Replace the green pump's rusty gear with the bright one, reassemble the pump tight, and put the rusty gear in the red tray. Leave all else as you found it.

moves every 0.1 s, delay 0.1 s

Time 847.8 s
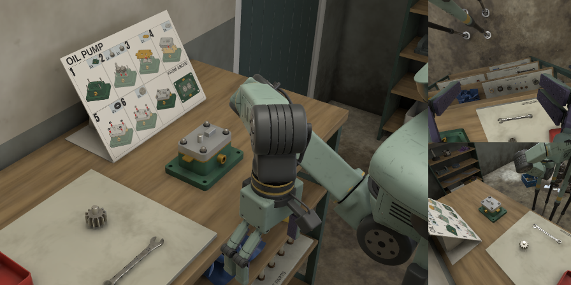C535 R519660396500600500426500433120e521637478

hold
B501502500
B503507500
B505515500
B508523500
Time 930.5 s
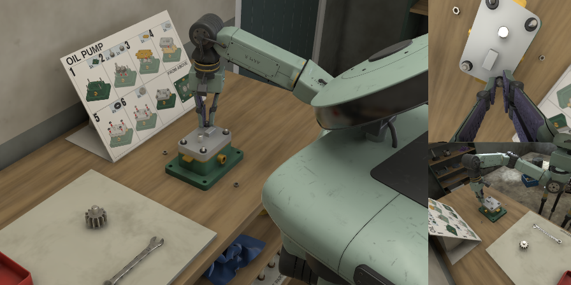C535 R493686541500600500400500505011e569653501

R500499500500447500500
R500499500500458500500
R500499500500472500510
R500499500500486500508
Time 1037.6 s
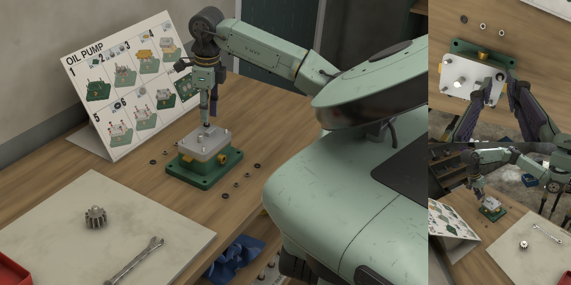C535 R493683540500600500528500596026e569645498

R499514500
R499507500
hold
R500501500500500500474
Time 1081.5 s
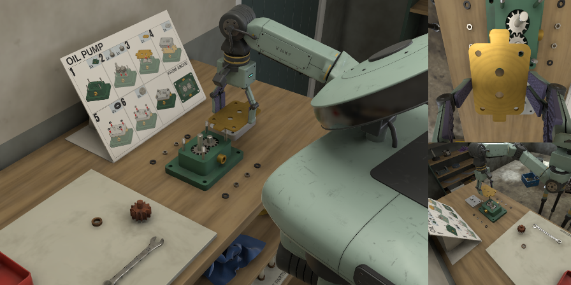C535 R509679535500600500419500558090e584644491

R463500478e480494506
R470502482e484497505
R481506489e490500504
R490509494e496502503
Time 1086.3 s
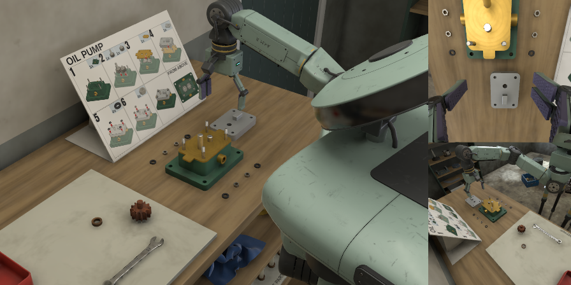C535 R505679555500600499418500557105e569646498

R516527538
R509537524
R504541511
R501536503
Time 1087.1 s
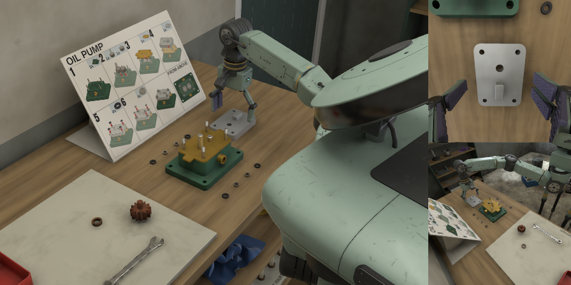C535 R512701572500600500418500557105e568658503

hold
R500510500
R500520500
R500523500
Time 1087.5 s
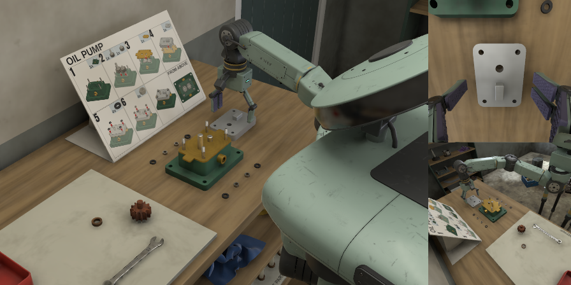C535 R512702572500600500418500558105e568658503

R500517500
R501510500
hold
hold
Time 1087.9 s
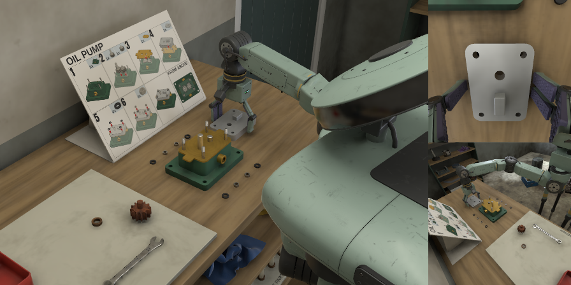C535 R512710572500600500418500558105e570662504

R500499500500500500460
R500499500500500500460
R500500500500500500460
R500500500500500500460
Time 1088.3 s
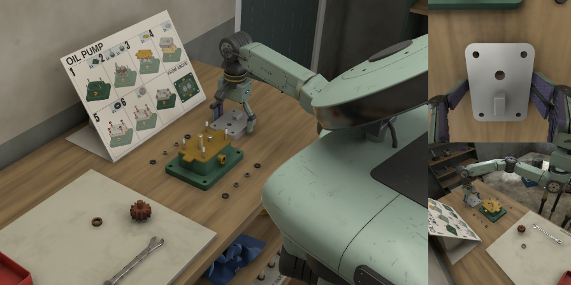C535 R512710572500600500418500558098e570662504

R500500500500500500460
R500500500500500500490
R500500500500500500490
R500500500500500500490
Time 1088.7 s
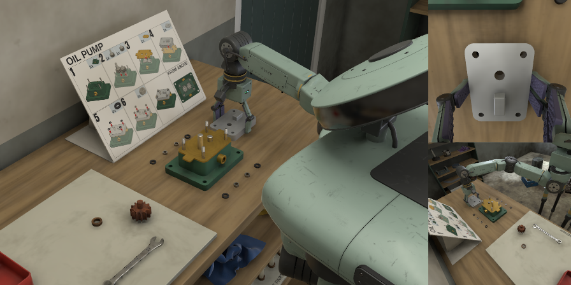C535 R512710572500600500418500558090e570662504

hold
hold
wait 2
R500492500
R500482500
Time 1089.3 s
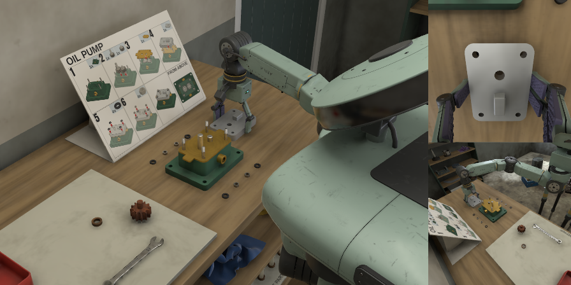C535 R512710572500600500418500558090e570662504

R499471500
R500465500
R500461500
R499460498
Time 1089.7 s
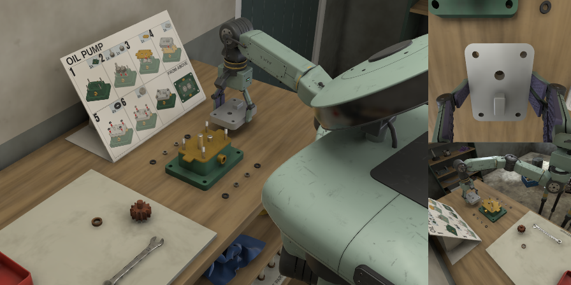C535 R512698572500600500418500558090e568658503

R497455494
R494454486
R487466470e505479490
R482482456e516484489
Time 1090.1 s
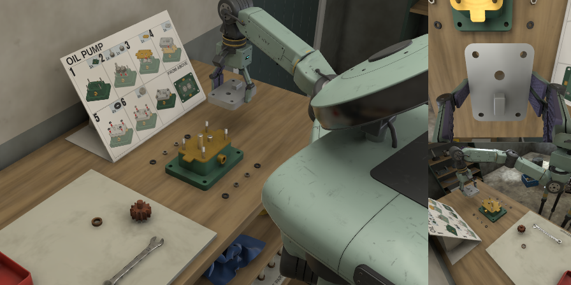C535 R510681568500600500418500558090e563649501

R479493448e520489489
R479497447e517492491
R478498447e513492492
R478499450e507493494
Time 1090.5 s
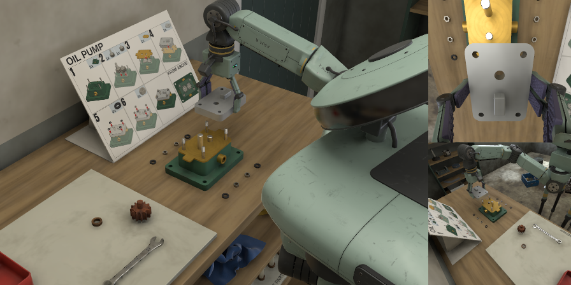C535 R501678546500600501418500558090e571644496

R481500455e504494495
R484501462e503496496
R489505474e502499499
R494509485e502502501
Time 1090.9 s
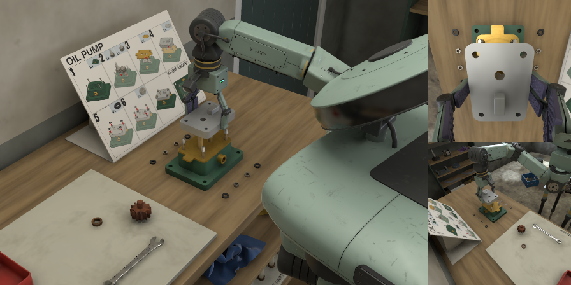C535 R493679528500600501418500558090e574641494

R498507495e502503501
Re501501500
R500498500
hold
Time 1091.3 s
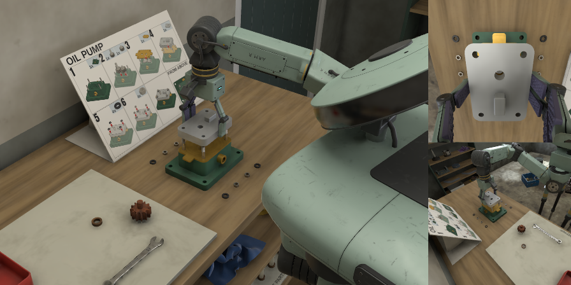C535 R492682526500600500418500558090e574642494

hold
R500498499
R500499499
R500502499
R500505500
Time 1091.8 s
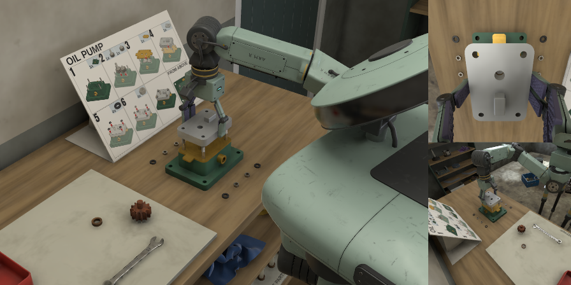C535 R492682526500600500418500558090e574642494

R500507500
R500507499
R500504499
hold
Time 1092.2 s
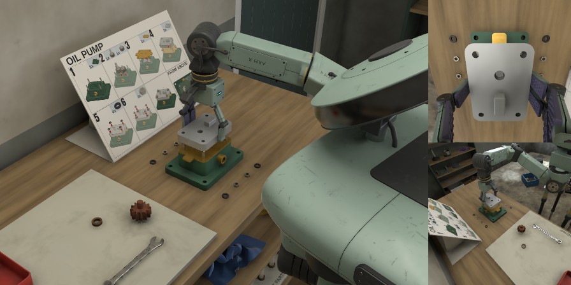C535 R492686526500600500418500558090e575643495

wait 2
R500503500
R500508500
R500511500
R500510500
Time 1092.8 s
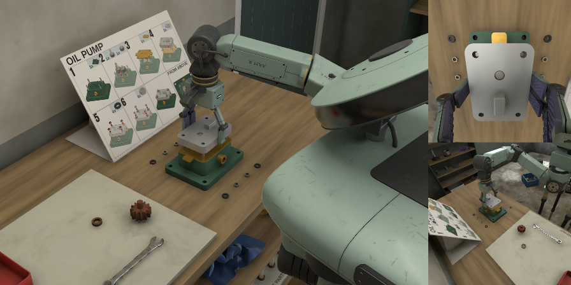C535 R492688526500600500418500558090e575644495

R500509500
R500508499
R500504499
hold
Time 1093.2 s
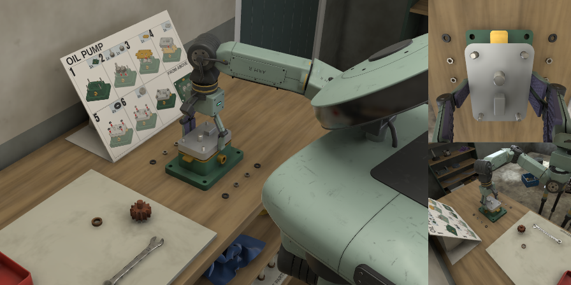C535 R492693526500600500418500558090e576646496

hold
R500500500500500500512
hold
hold
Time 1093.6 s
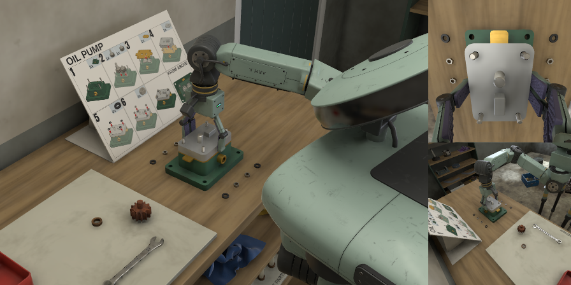C535 R492693526500600500418500558093e576647496

hold
hold
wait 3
R500491500
R500481500
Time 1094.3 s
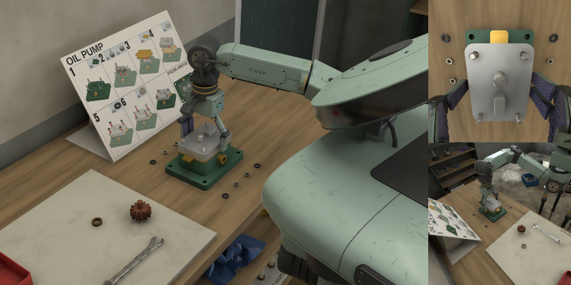C535 R492693526500600500418500558102e576647496

R500474500
R499472502500500500460
R495478512500500500460
R490486523500500500460
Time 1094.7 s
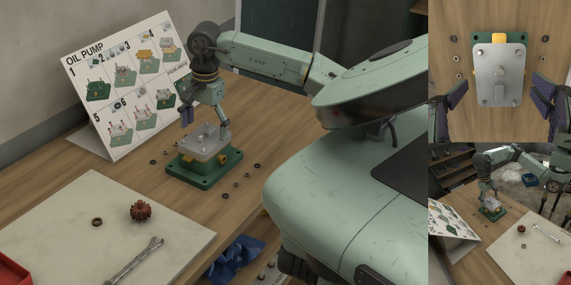C535 R492683526500600500418500558101e574643495

R485494535500500500460
R482498543500500500460
R480501547500500500460
R480505548501500500460
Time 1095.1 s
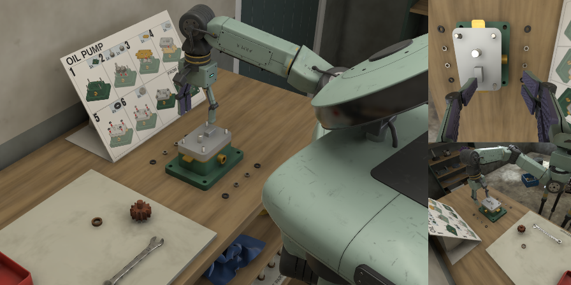C535 R486679540500600499418500558071e563643498

R483520541501500500464
R488535529
R494544517
R498543507502500500500
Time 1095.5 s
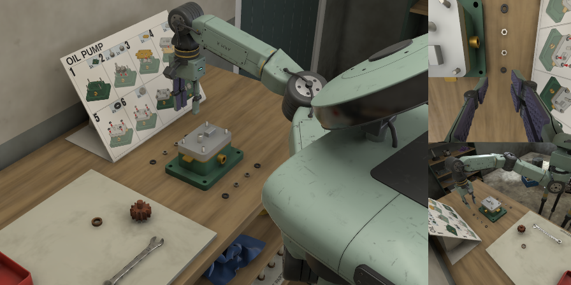C535 R479687556500600498418501558035e548649503

R500535501
R500527500
R500515500
hold
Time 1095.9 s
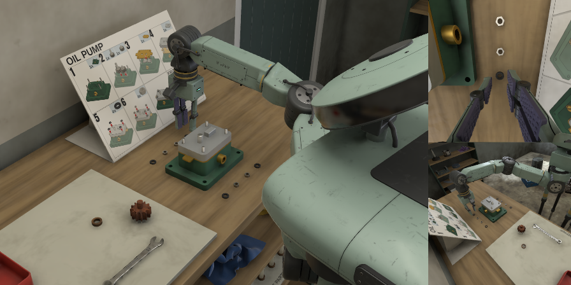C535 R479702558500600500418500558026e551656505

hold
hold
R500506500
R500513500
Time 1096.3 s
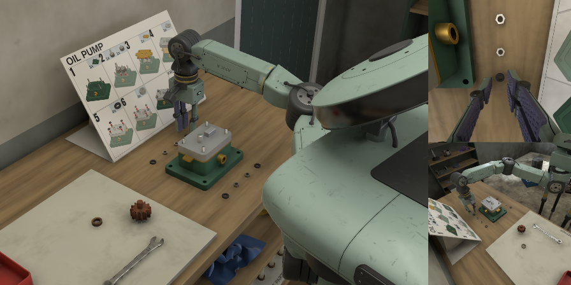C535 R479703558500600500418500558026e551657505

R500514500
R500511500
R500506500
hold
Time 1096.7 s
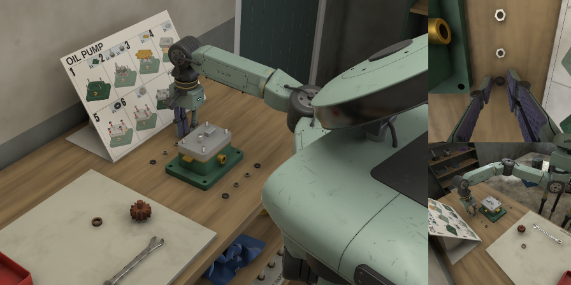C535 R479708558500600500418500558026e552659506

R499501500500500500490
R499501500500500500490
R499501500500500500490
R500501500500500500477
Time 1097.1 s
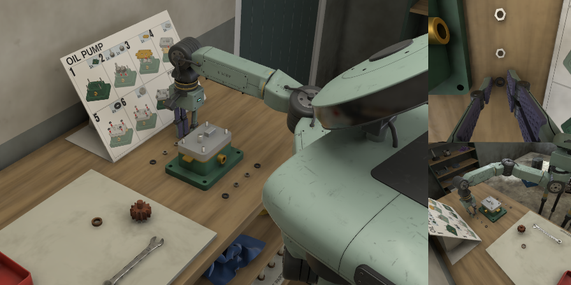C535 R479709558500600500418500558023e552659506

hold
hold
hold
hold
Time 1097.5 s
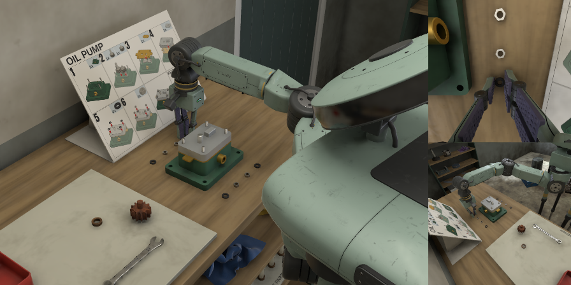C535 R479709558500600500418500558016e552659506

hold
hold
R500495500
R500489500
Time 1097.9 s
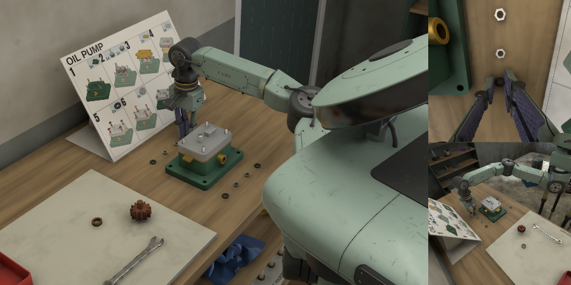C535 R479709558500600500418500558016e552659506

R500482500
R500478500
R500472500
R500466500
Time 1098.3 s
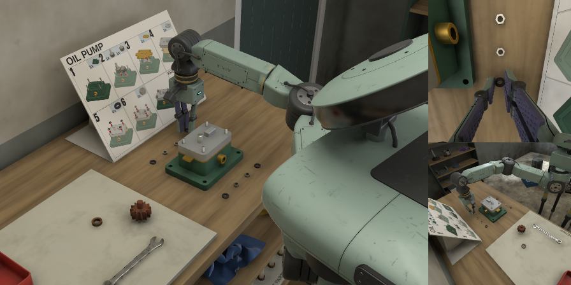C535 R479702558500600500418500558016e551656505

R502458498
R506454493
R515463481
R524477470e535481488
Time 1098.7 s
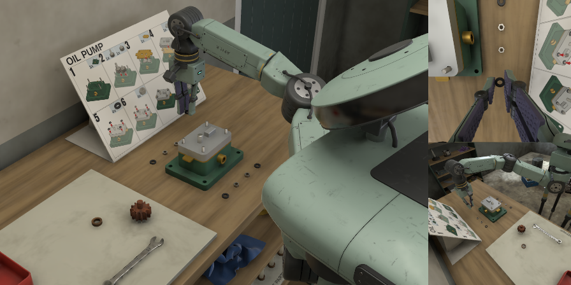C535 R480685557500600500418500558016e549648503

R528490467
R525499470
R518507478
R510510487
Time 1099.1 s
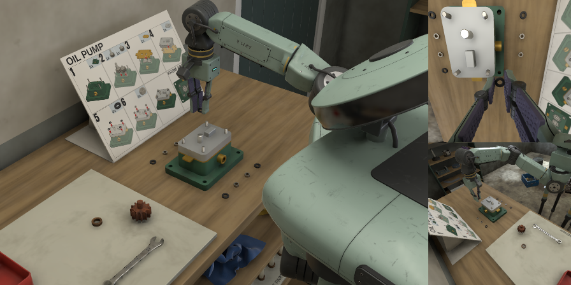C535 R490679544500600501418499558016e565643498

R505508494
hold
hold
hold
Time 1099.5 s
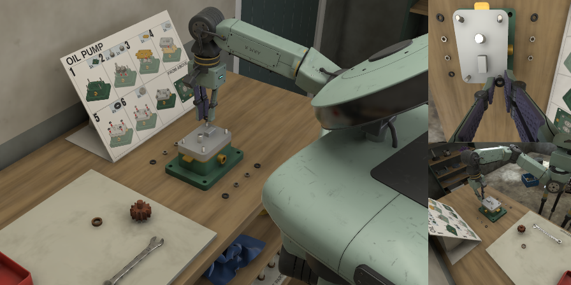C535 R493682540500600500418500558016e569643497

R500501500
R500502500
R500505501
R500507501
R500508500
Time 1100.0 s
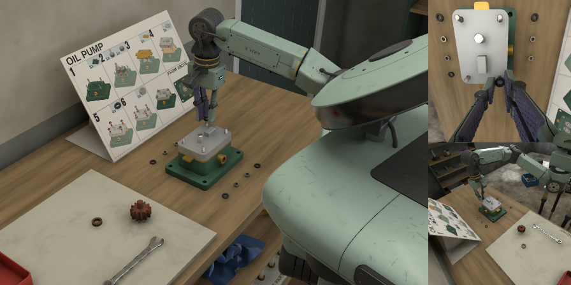C535 R493683540500600500418500558016e569644497

R500508500
R500508500
R500507500
R500504500
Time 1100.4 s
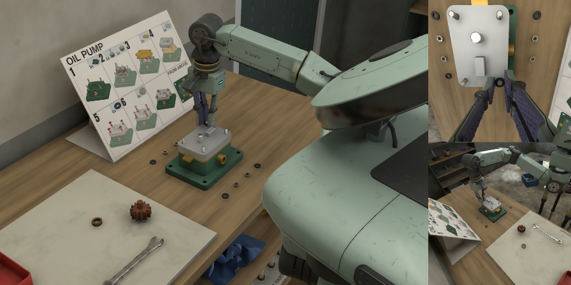C535 R493686540500600500418500558016e570645498

hold
hold
R500500500500500500510
R500500500500500500508
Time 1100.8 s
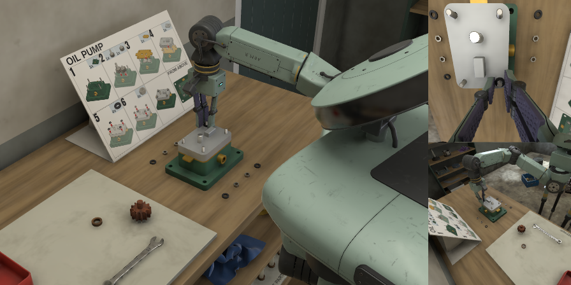C535 R493687540500600500418500558016e570646498

hold
hold
hold
R500501500
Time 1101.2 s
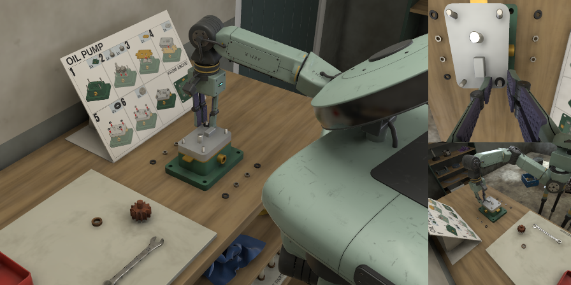C535 R493687540500600500418500558026e570646498

hold
hold
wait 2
R500492500
R498485499500500500503
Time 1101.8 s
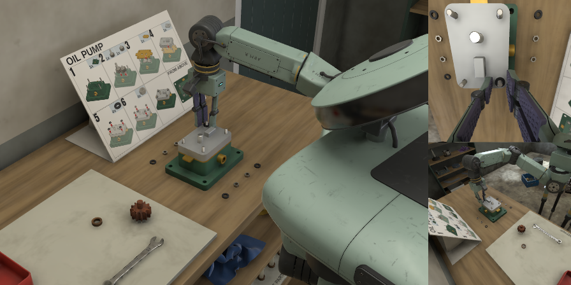C535 R493687540500600500418500558024e570646498

R488481495
R475484491
R462491487
R454497483
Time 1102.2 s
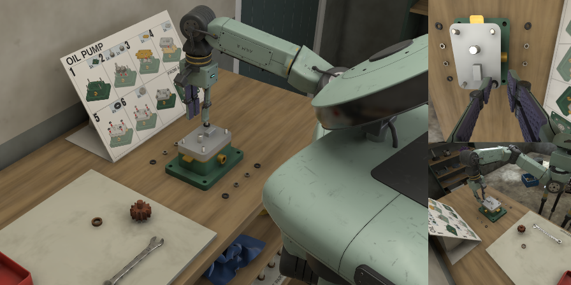C535 R486680538500600500418500558027e565643498

R449500481
R448503480
R455517483
R464532487
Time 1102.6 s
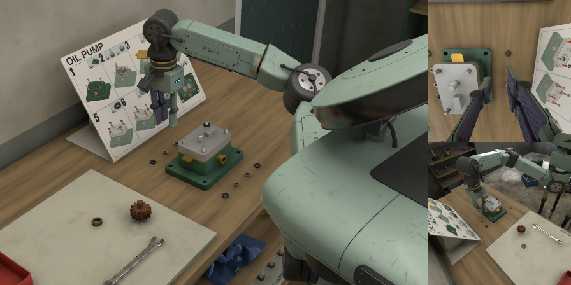C535 R465681530501600500418501558027e549642499

R480542493
R493543497
R500537500
R501529500
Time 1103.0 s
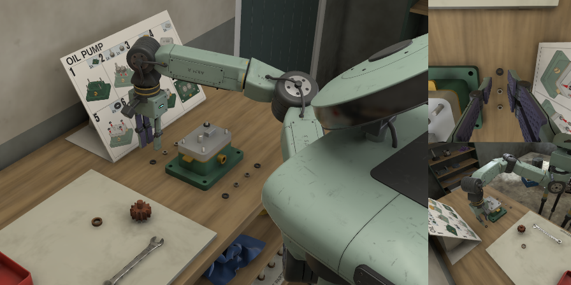C535 R457698527501600500418501558027e543648503

R500516500
R500506500
R500500500
hold
hold
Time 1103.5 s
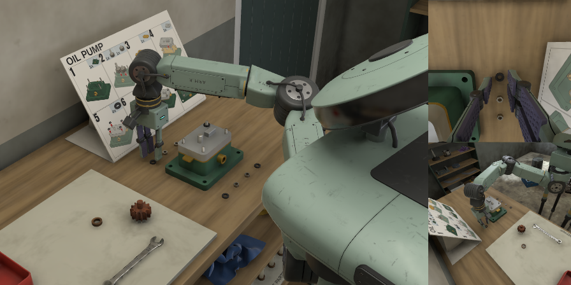C535 R457704527500600500418500558027e544652504

hold
R500506500
R500512500
R500514500
R500511500
